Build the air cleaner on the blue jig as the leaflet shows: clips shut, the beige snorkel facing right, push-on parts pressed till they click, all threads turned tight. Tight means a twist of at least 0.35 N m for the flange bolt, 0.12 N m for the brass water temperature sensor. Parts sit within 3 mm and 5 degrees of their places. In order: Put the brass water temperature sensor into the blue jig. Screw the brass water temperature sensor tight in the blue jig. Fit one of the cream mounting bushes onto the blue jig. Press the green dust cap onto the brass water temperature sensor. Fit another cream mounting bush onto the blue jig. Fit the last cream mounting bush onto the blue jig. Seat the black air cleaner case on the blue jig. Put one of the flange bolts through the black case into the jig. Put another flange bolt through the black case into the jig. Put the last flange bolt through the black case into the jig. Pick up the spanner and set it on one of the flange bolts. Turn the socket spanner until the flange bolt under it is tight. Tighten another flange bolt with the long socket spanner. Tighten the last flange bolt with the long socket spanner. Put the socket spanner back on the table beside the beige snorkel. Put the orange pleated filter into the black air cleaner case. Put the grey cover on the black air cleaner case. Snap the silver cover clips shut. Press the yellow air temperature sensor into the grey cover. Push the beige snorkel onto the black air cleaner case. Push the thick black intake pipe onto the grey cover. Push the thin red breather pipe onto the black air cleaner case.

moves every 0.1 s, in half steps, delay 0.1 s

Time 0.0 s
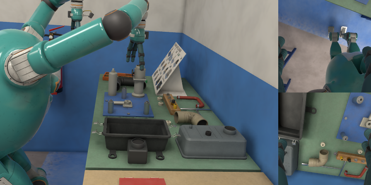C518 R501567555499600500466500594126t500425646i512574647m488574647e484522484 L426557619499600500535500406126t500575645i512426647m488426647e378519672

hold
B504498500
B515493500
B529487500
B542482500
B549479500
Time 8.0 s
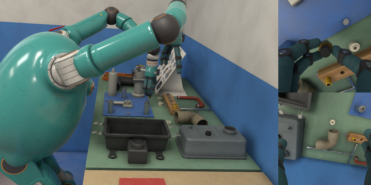C518 R538567553499600500466500594126t500425646i512574647m488574647e521521482 L519619614501600501544499590013t500518644i512486646m488491646e465527650

L392490498499454501500e437458526
L407504497499460501500e451482526
L428518498500470503500e470508529
L459516500500484503500e485516522
Le495506509
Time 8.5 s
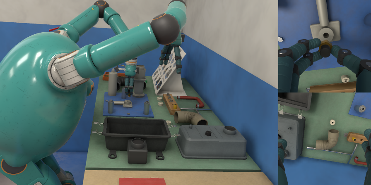C518 R538567553499600500466500594126t500425646i512574647m488574647e521522482 L494620613500600500510500599013t500518644i512486646m488491646e450520657

hold
hold
L503512503497498509500
L504524504495498514500
L503526503498498511500
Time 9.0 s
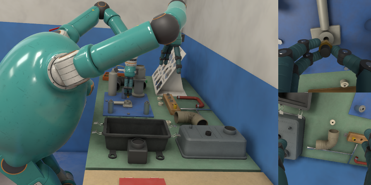C518 R538567553499600500466500594126t500425646i512574647m488574647e521521482 L494622613496600499509502600013t500518644i512486646m488491646e451522658

L501520501500500506500
L500510500
L499504501
hold
hold
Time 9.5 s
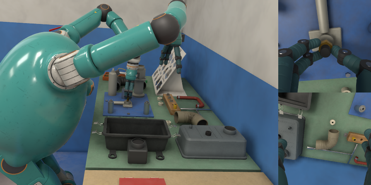C518 R538567553499600500466500594126t500425646i512574647m488574647e521521482 L494625613492600498509502600013t500518644i512486646m488491646e454525658

hold
L501504499
L501508499
L500510500
L500510500
L500510500
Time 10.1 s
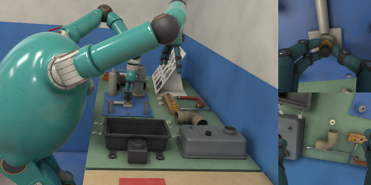C518 R538567553499600500466500594126t500425646i512574647m488574647e521521482 L494627613492600498509502600013t500518644i512486646m488491646e455526658

L500510500
L500510500
L500498500
L500498500i500511495m500505498
hold
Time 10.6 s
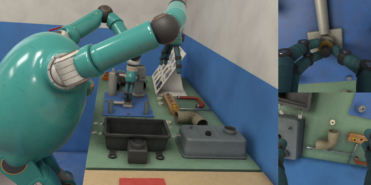C518 R538567553499600500466500594126t500425646i512574647m488574647e521522482 L494628613492600498509502600013t500519644i512486646m488492645e455526658

hold
hold
hold
L500500500496548499500t500487495i500512495m500507497
L500500500493596499500i500513495
L500500500491614497500e497514509
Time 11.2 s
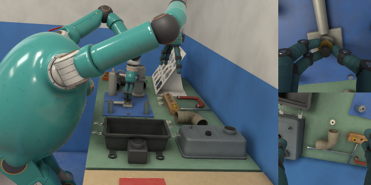C518 R538567553499600500466500594126t500425646i512574647m488574647e521521482 L494628613492600498522504597013t500518644i512486646m488492645e455527658

L501500499491614497500
L501500499491618497500
L503500500491618497500
L503500500491616497500e500514506
L503500500491616497500
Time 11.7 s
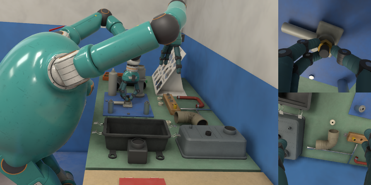C518 R538567553499600500466500594126t500425646i512574647m488574647e521522482 L493628613492600498596508526012t500517644i512485646m488491646e454532661

L503500500491616497500e500508503
L503500500491616497500t500489496i500515494m500509496
L503500500490618496500
L504500498490616496500e497510506
L504500498490616496500
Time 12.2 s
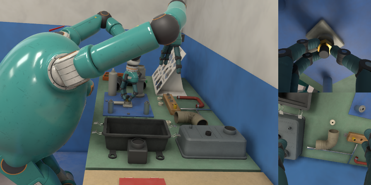C518 R538567553499600500466500594126t500425646i512574647m488574647e521522482 L493628613491600498568505427012t500517644i512485646m488491646e453535663

L504500498490616496500
L506500497490618496500e500508503
L506500497491616497500
L504500496491616497500
L504500496490616496500
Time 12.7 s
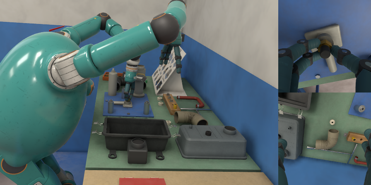C518 R538567553500600500466500594126t500425646i512574647m488574647e521521482 L493628614492600499466496406013t500518644i512485645m488491646e453537665

L504500496489614498500e500510503
L503500494490616499500
L503500494491616497500e503508500
L503500494491608497500
L501500493494568500500
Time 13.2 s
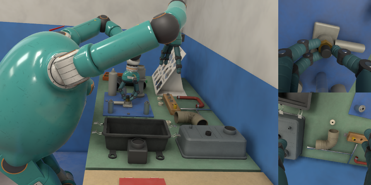C518 R538567553499600500466500594126t500425646i512574647m488574647e521521482 L493628614492600498401492487012t500518645i512486645m488492645e452540666

L500500494497526500500t500487494i500512495m500507497
hold
hold
L500500500500500500500
hold
hold
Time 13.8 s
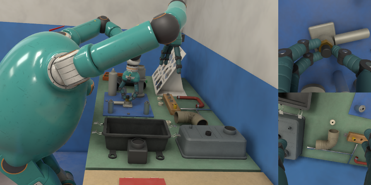C518 R538567553499600500466500594126t500425646i512574647m488574647e521521482 L494628614493600498402493518012t500519644i512486645m488492645e452541667

hold
Lt500488495i500510496m500505498
Lt500495498i500504498m500502499
Lt500501500i500499500m500499500
Lt500502500i500498500m500498500
Lt500503500i500497500m500497500
Lt500504500i500496500m500496500
Lm500496500
Lt500501500m500497500
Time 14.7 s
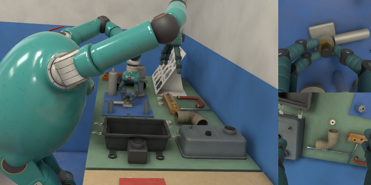C518 R538567553499600500466500594126t500425646i512574647m488574647e521521482 L494628614492600498402493518021t500523645i512482645m488488645e452541667

L500500500500496500500t500498500i500498500m500493500
L500500497501460501500t500499501i500497501m500491501
L498500496506416503500
L498500496509394503500t500501501m500495501e506492497
L500500497509388503500t500501500
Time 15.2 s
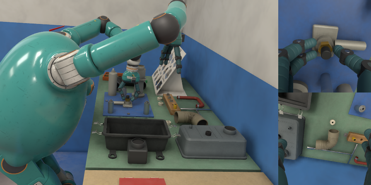C518 R538567553499600500466500594126t500425646i512574647m488574647e521521482 L493628613492600498401492486027t500523645i512479646m488480646e452541666

L500500497507386501500e503490497
L500500500507384501500i500499500
Re499498501 L500500500509386503500e501486496
L500502500507386504500
L500498500509386503500
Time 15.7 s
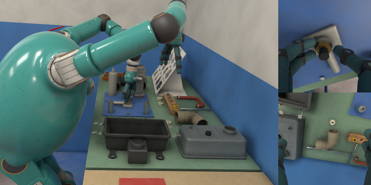C518 R538567553499600500465500594126t500425646i512574647m488574647e521521482 L493628613492600498474496403029t500524645i512477646m488478646e453539665

L500498500509386503500e501488496
Re501502499 L500500500509386503500
L501500499509386503500e501488496
L500502500509386503500
L503498500507386501500e501486493
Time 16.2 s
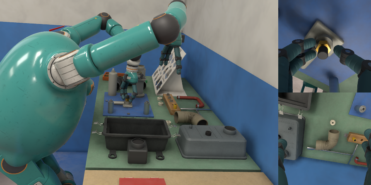C518 R538567553499600500465500594126t500425646i512574647m488574647e521521482 L493628613492600498572505431029t500524645i512477646m488478646e453536664

L500500500507386501500
L500500500509386503500
L500500500509386503500e505484489
L500500500509386503500
L500500500509386503500
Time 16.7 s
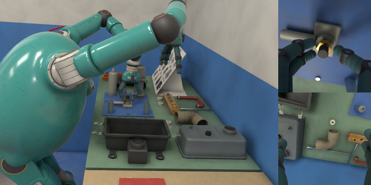C518 R538567553499600500466500594126t500425646i512574647m488574647e521521482 L493628613492600498598508520029t500524645i512477646m488478646e454533662

L501500501507388504500
L501500501507386501500e503486491
L500500500509384503500
L500500500509386503500e504480487
L500502500507390501500
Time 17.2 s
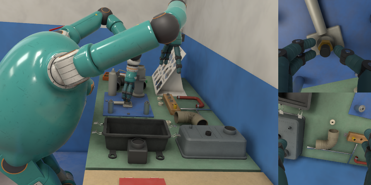C518 R538567553499600500466500594126t500425646i512574647m488574647e521521482 L493628613492600498518503598029t500524645i512477646m488478646e455529660

L500498500504424501500
L499498501501468501500
hold
hold
Lt500498500i500502500m500502500
Lt500495500i500504500m500504500
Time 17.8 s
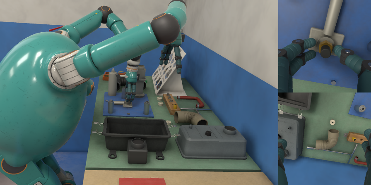C518 R538567553499600500466500594126t500425646i512574647m488574647e521521482 L493628613492600498473500596029t500524645i512477646m488478646e455527659

Li500504500m500504500
Lt500495500i500504500m500504500
Lt500501500i500504500m500504500
Lt500501500i500504500m500504500
Li500504500m500504500
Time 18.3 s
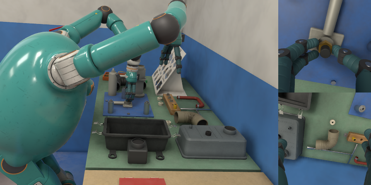C518 R538567553499600500466500594126t500425646i512574647m488574647e521521482 L493628613492600498474500596020t500521646i512483646m488483646e455527659

Li500504500m500504500
Li500505500m500504500
Li500499500m500504500
Li500499500m500505500
Lt500499500i500501500m500501500
Lt500493498i500506498m500503498
Lt500488496i500510497m500506497
L500500500500504500500t500487495i500511496m500508496
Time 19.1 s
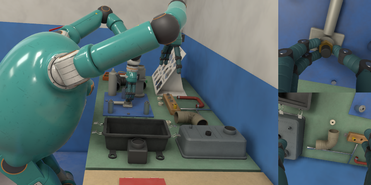C518 R538567553499600500466500594126t500425646i512574647m488574647e521521482 L494628613492600498474500596016t500520646i512486647m488489646e455527659

L500500500497540500500m500508497
L501500499494584497500i500511496
L501500499491608497500e497512509
L501500499491612497500t500488496i500512496
L501500499491614497500
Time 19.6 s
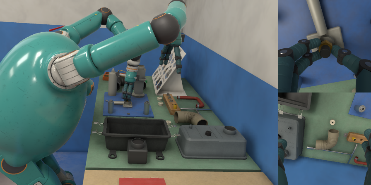C518 R538567553499600500466500594126t500425646i512574647m488574647e521521482 L493628613492600498525504597013t500519645i512486647m488490646e454529660

L501500499493614496500t500487495i500513495m500509497e500514506
L501500499493614496500t500485494i500515494m500510496
L503500500491614497500i500516493m500511495e499508504
L503500500491614497500
L504500498491616497500i500517493
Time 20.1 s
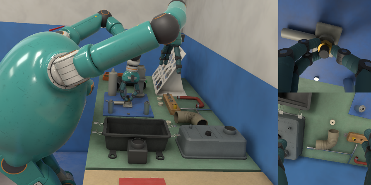C518 R538567553499600500466500594126t500425646i512574647m488574647e521521482 L493628613492600498599509514012t500517645i512485647m488490646e454533662

L504500498491614497500e502514504
L504500498490614496500
L503500497490616496500e497510506
L503500497490614496500
L503500497491614497500e500508503
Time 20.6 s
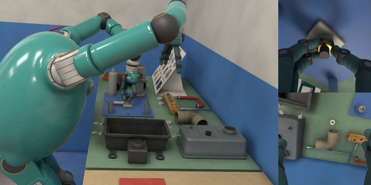C518 R538567553499600500466500594126t500425646i512574647m488574647e521521482 L493628613491600498567504426012t500517645i512485647m488490646e453536664

L503500497490614496500
L504500496490616496500e500510503
L504500496491614497500
L504500496491616497500e500506503
L504500496489614498500
